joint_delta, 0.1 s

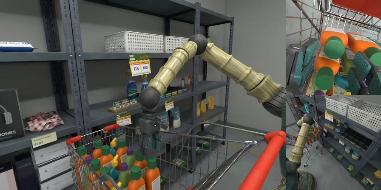R joints 133 23 38 101 -51 -59 -80, 751 -117 329, 0 0 -100, 79 61 0, 60. Torso joints 520. Base. Camera 808 528 709, -5 -98 -21, -100 6 -4

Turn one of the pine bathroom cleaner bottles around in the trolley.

R496498500505498506500500 B500500500
